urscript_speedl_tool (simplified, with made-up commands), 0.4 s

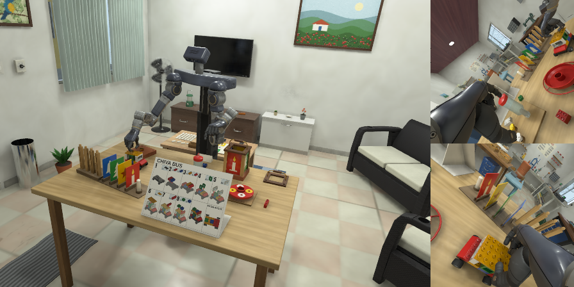R -491 794 1795, 1 100 0, -35 0 -94, 24, tips 16 19 107, 16 73 108, 6 43 74, -10 40 66, -22 39 60. L 15 664 1740, -15 88 -45, 74 41 54, 54, tips 15 1 124, 15 -94 126, 6 -44 74, -10 -40 66, -22 -39 60. Base. Camera 906, 2 37 93, 100 -6 0

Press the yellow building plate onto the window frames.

right: speedl(in_tool([0.001, -0.002, 0.003, 0.01, -0.02, -0.02]), a=5)
right: rq_move(207)
right: set_thumb([-0.001, -0.003, 0.000])
right: set_index([0.001, -0.008, -0.001])
right: set_middle([0.000, 0.000, 0.003])
right: set_ring([-0.002, -0.001, 0.002])
right: set_little([0.002, 0.000, 0.000])
left: speedl(in_tool([0.000, 0.000, 0.000, 0.00, 0.00, 0.00]), a=5)
left: rq_move(111)
left: set_thumb([0.000, 0.000, 0.000])
left: set_index([0.000, 0.000, 0.000])
left: set_middle([0.000, 0.000, 0.000])
left: set_ring([0.000, 0.000, 0.000])
left: set_little([0.000, 0.000, 0.000])
set_base([0.000, 0.000, 0.000])
